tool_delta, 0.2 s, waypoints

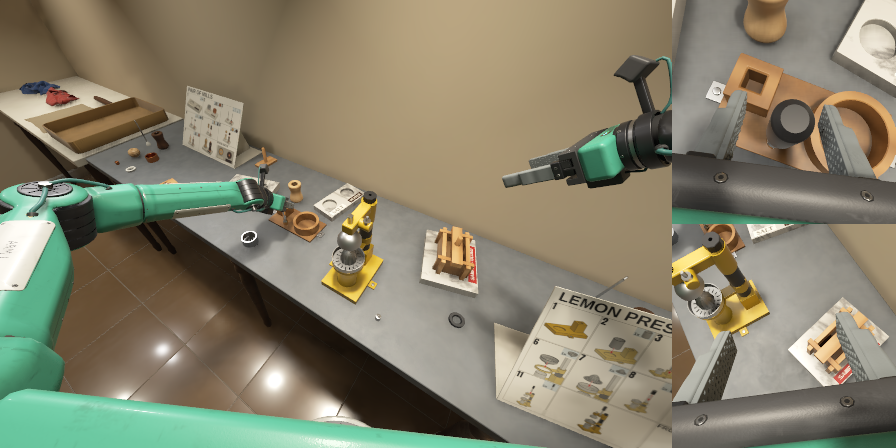R 330 253 372, -41 71 58, 81 -1 58, 79. L -190 599 681, 26 72 64, 93 -1 -37, 57. Base. Camera 701, 0 72 70, 100 0 0

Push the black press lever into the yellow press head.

R500500500 L500501500501500499460 B500500500
